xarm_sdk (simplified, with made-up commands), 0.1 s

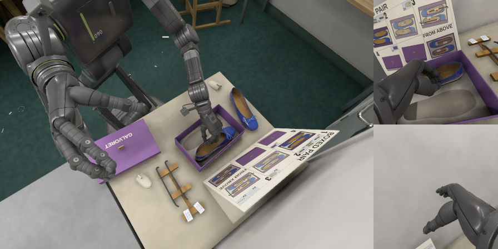R 542 -311 608, 90 31 -29, 40 -87 29, 96, tips 15 -12 123, 21 106 124, 4 106 125, -13 107 122, -28 104 102. L 582 -42 53, 7 -32 -95, -99 9 -10, 0, tips 16 -39 124, 27 -52 125, 5 -55 125, -10 -43 56, -22 -42 51. Base. Camera 688 -354 902, -24 35 -91, 81 59 1
right.set_servo_cartesian([542.3, -311.2, 608.1, 135.1, -65.4, 66.8])
right.set_gripper_position(850)
right.move_thumb(14.9, -12.0, 123.1)
right.move_index(21.1, 105.6, 124.2)
right.move_middle(3.9, 106.3, 125.3)
right.move_ring(-12.6, 106.7, 121.6)
right.move_little(-28.1, 104.4, 102.2)
left.set_servo_cartesian([582.3, -41.6, 52.6, -173.8, -18.0, -96.9])
left.set_gripper_position(0)
left.move_thumb(15.6, -39.1, 123.6)
left.move_index(27.1, -51.8, 124.7)
left.move_middle(5.0, -55.2, 125.0)
left.move_ring(-10.5, -43.0, 55.7)
left.move_little(-22.0, -41.5, 51.0)
base.move(0.0, 0.0, 0.0)

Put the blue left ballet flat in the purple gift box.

right.set_servo_cartesian([542.2, -311.1, 608.1, 135.0, -65.4, 66.9])
left.set_servo_cartesian([582.6, -41.8, 51.4, -174.1, -18.6, -97.3])
left.move_thumb(19.2, -63.7, 112.4)
left.move_index(20.2, -37.6, 118.0)
left.move_middle(5.2, -43.0, 118.3)
left.move_ring(-10.7, -43.3, 55.2)
left.move_little(-21.4, -41.1, 51.9)
base.move(0.0, -0.2, 0.0)
